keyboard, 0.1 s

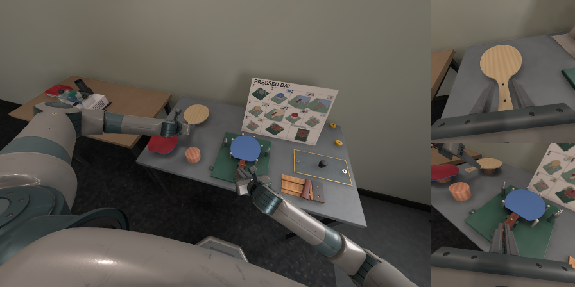R 119 679 353, -17 66 73, 97 1 23, 5. L -161 678 670, 22 65 73, 96 0 -29, 49. Base. Camera 1565, 0 79 61, 100 0 0

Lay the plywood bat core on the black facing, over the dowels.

R> x5 L> d1
